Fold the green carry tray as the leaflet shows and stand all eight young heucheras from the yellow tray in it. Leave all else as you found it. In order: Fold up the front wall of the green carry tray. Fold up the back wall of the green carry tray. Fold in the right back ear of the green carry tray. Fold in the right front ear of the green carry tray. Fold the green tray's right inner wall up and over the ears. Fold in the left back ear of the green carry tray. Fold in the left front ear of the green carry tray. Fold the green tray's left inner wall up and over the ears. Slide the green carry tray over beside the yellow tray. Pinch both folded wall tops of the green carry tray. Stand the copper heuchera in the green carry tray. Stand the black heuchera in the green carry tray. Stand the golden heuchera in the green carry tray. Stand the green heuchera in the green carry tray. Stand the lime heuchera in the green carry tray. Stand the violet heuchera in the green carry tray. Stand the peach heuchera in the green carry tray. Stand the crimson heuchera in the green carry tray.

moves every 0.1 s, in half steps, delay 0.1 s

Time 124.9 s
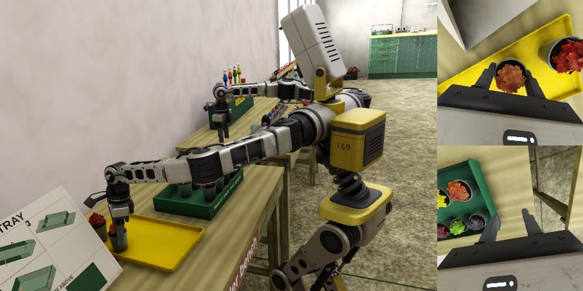C520 R500620609500600500542500591050e572568612 L410647475484598493461500592059e485581453

L500476500
L500454500
L500444500
L499446502
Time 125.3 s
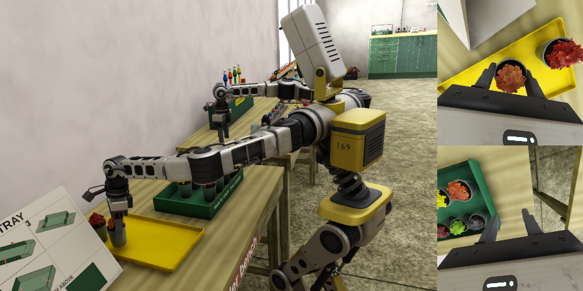C520 R500620609500600500542500591050e572568612 L410640475484598493461500592059e486581452

L500466500
hold
hold
hold
hold
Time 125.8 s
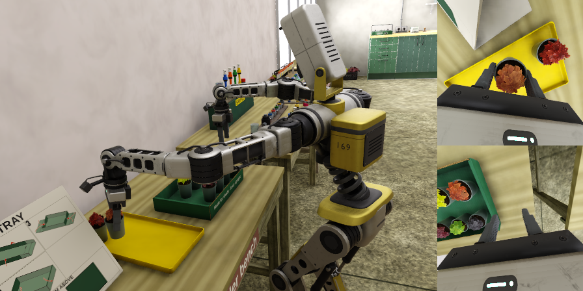C520 R500620609500600500542500591050e572568612 L410634475484598493461500592058e486580452

L511472518
L523448539
L540458564
L552484583
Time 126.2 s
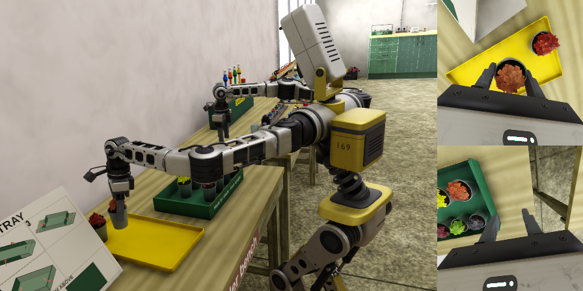C520 R500620609500600500542500591050e572568612 L415627483484598493461500592058e486579451

L556498592
L559500594
L558500592
L556500592
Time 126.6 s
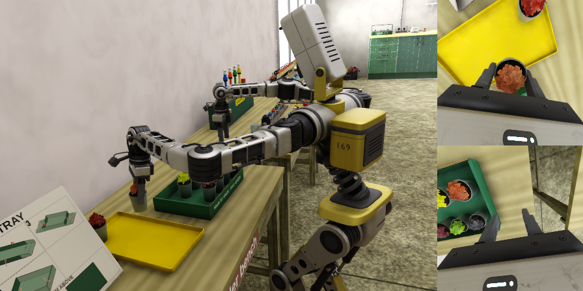C520 R500620609500600500542500591050e572568612 L426626501484598493461500592058e485580453

Re500500500 L556500592e480494532
L558500592
L556500590
L555508587
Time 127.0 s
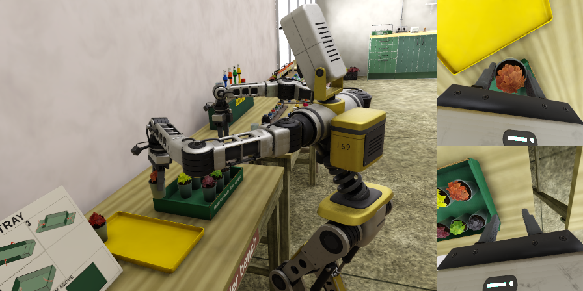C520 R500620609500600500542500591050e572568612 L439626521484598493461500592058e481579460

L545532573
L533558551
L518574526
L505574509
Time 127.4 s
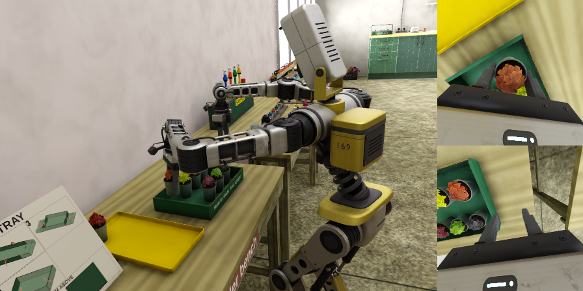C520 R500620609500600500542500591050e572568612 L448638536484598492461501592058e476582471

L500558500e500510500
L500540500500500500515e500502500
L500518500
hold
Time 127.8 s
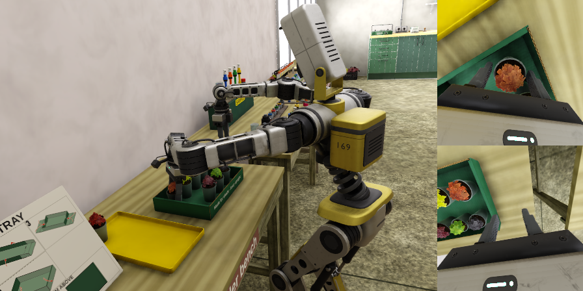C520 R500620609500600500542500591050e572568612 L448647536484598493460501592073e476583471

hold
hold
hold
L500464500502500499503
L498428501
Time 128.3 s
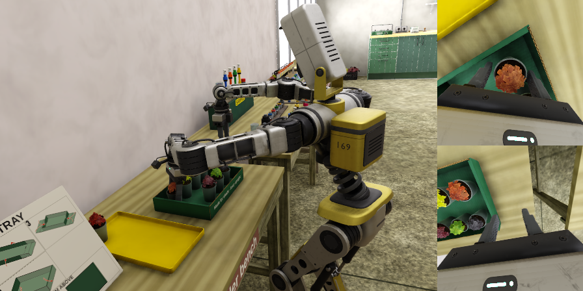C520 R500620609500600500542500591050e572568612 L448646536484598493461501592075e476583471

L495410495500500500500
L484410486499502502500
L460434467497502503500
L436466447497502505500
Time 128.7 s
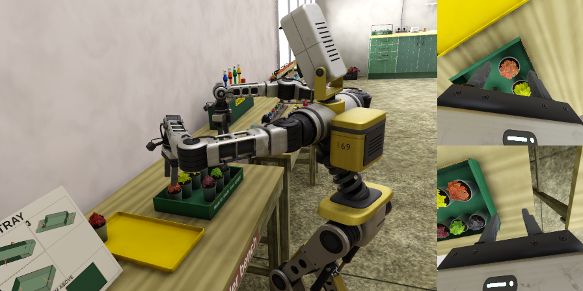C520 R500620609500600500542500591050e572568612 L445627534483598493461500592076e477579469

L423488438498502507500
L420496435498502507500
L420498435498504507500
L420498437498504507500
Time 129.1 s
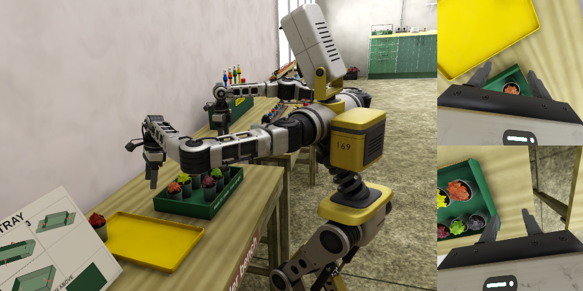C520 R500620609500600500542500591050e572568612 L428624520479597492463500593076e479579465

L420500435498502507500
Re500502500 L420500435498502507500e500494500
L420498435496504507500e498492507
L418496437496504507500
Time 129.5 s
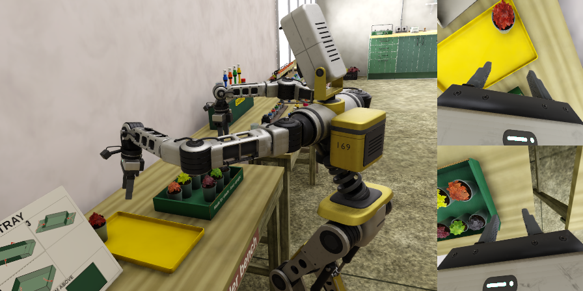C520 R500620609500600500542500591050e572569612 L410624505474596491465500594076e479579463

L418498437498504507500
L423500438498504507500
L434500448498502507500
L448498460498502507500
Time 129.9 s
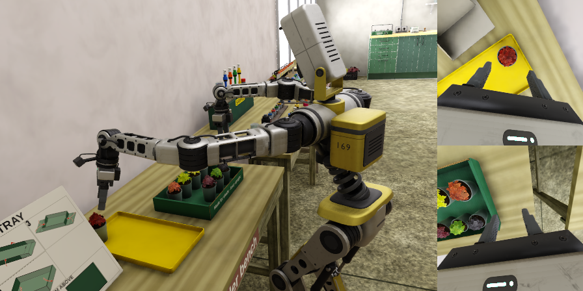C520 R500620609500600500542500591050e572569612 L393624491470595490468500595076e477578469

L471498479
hold
L499500502
hold
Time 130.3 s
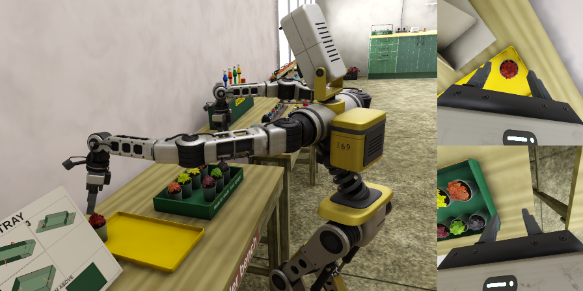C520 R500620609500600500542500591050e572569612 L388623487468594489469500595076e475578474

L499504502
L501526502
L501552502
L501568502
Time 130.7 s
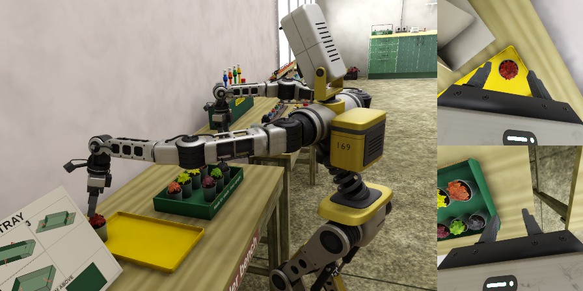C520 R500620609500600500542500591050e572569612 L388629487467594489469500595076e475580474

L503572503500500500497
L503566503
L502554501502500499497
L501530502
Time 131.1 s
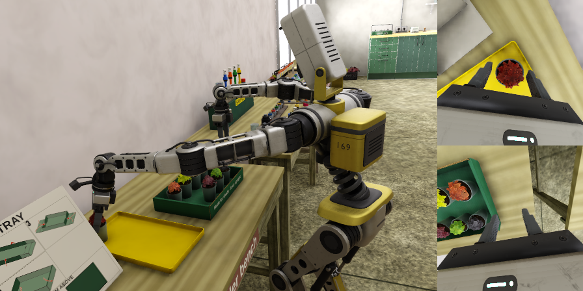C520 R500620609500600500542500591050e572569612 L389644488467594489469500595072e476585474

L500510500500500500497
hold
L500498500500500500497
hold
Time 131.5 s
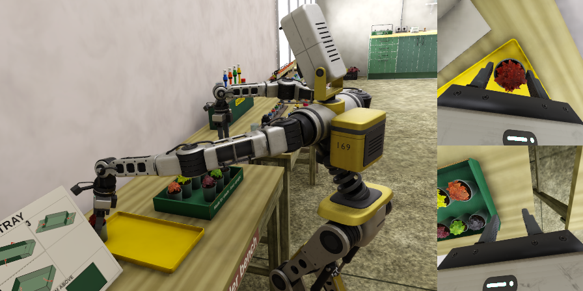C520 R500620609500600500542500591050e572569612 L389645488467594489469500595066e476586474

L499500498500500500497
hold
L500500500500500500497
hold
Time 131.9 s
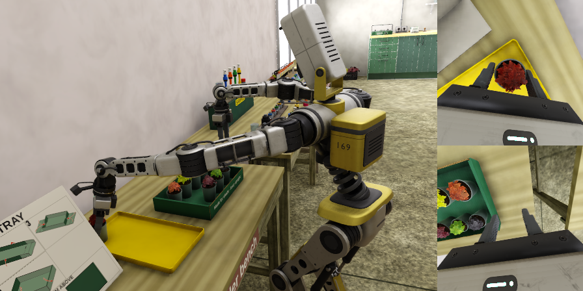C520 R500620609500600500542500591050e572569612 L388645488467594489469500595060e476586474

L500500500500500500497
L500500500
L500496500
L500476500
L500454500e498476494
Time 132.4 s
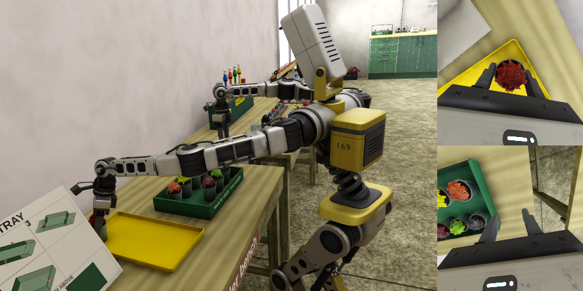C520 R500620609500600500542500591050e572569612 L388645488467594489469500595058e475586474

L502444499
L501446502
L500466500
hold
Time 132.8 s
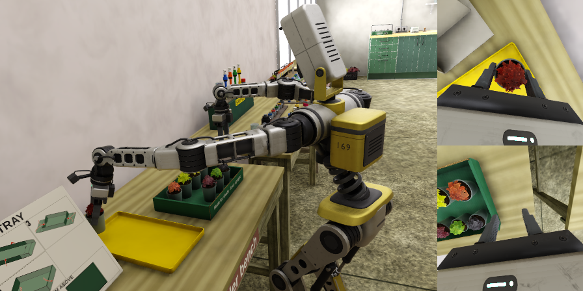C520 R500620609500600500542500591050e572569612 L389633488467594489469500595058e476581473

hold
hold
hold
L517472508
L538448519500498500500
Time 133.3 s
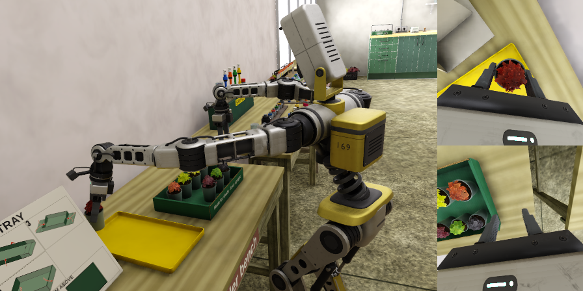C520 R500620609500600500542500591050e572569612 L389632488467594489469500595058e476581473

L566458528
L587484536500498500500
L594498541500496500500
L597500542
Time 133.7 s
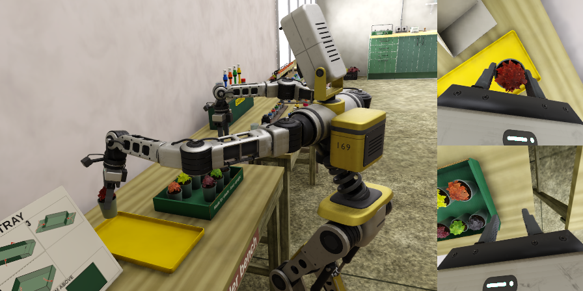C520 R500620609500600500542500591050e572569612 L402625494467594489467500595058e480579461

L597500544499498498500
L597502544501498498500
L597502542501496498500
L597502542
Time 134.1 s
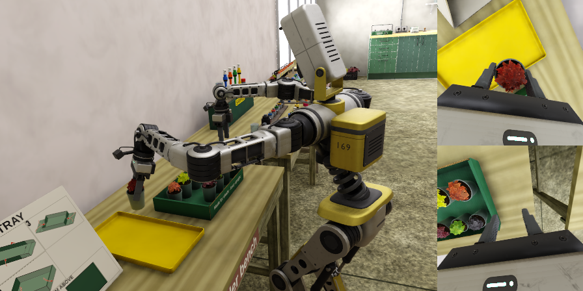C520 R500620609500600500542500591050e572569612 L426625504467594488465500594058e486580452

L597502544499498498500
L597500542499496498500
L597500542
L595502544501498498500
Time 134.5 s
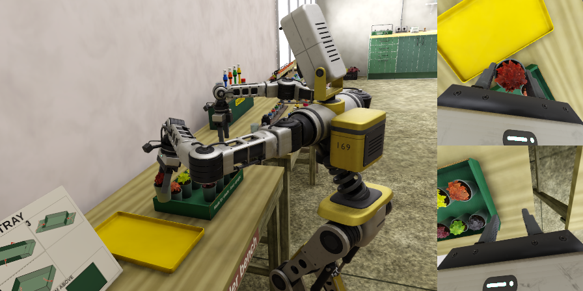C520 R500620609500600500542500591050e572569612 L444624512468594487463500593058e486580452

L595506542501498498500
Re500500500 L592512541500498500500e480494532
L573536532500498500500
L548560522499498498500
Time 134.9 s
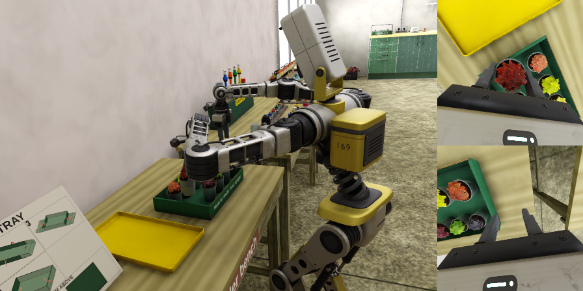C520 R500620609500600500542500591050e572569612 L467627522467594487462500592058e482579458

L524576510
L507572504
L502556501
L500536500502500499515
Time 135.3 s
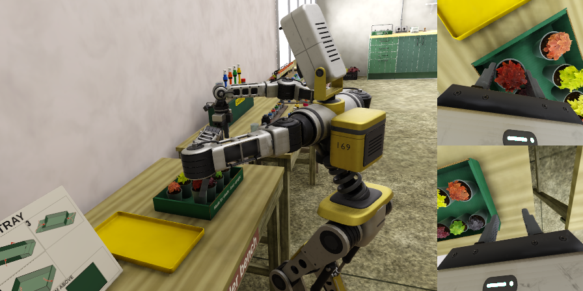C520 R500620609500600500542500591050e572569612 L472642524468594486461501592058e480582461

L500516500
L500504500
hold
hold
hold
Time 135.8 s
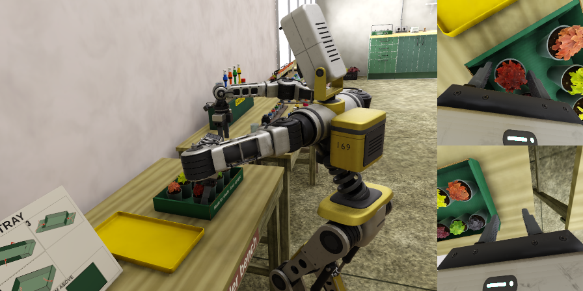C520 R500620609500600500542500591050e572569612 L472645524469594487461500592073e480583461

R500480500500500500540 L500466500500500500505
R500462500500500500540 L500430500
R502464499500500500540 L499414498
R500476500500500500530 L496412493499502498532
